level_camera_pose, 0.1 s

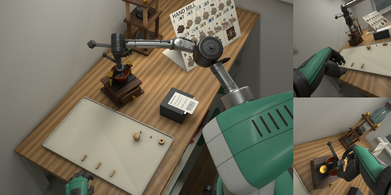R -122 954 966, -2 100 0, 6 0 100, 11, tips 17 28 107, 19 64 108, 7 45 63, -10 42 56, -22 41 51. L -201 1036 452, 13 83 54, 20 51 -84, 16, tips 15 -32 124, 21 -62 125, 4 -62 125, -13 -63 122, -28 -65 109. Base. Camera 2004, -1 78 63, 100 1 0
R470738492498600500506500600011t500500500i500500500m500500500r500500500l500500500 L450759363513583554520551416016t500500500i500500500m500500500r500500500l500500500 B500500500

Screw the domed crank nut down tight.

R469739491499600501542500591000t501507496i501491497r500501499l500501499 Lm500499500r500499500l500501500
